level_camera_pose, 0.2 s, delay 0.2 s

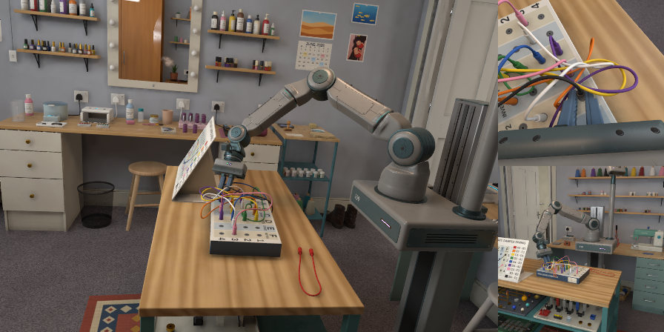R -45 499 1270, -18 81 -56, -95 1 31, 11. Base. Camera 1393, 3 29 96, 100 -9 0
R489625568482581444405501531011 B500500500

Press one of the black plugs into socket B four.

R489627568482581444405500531000
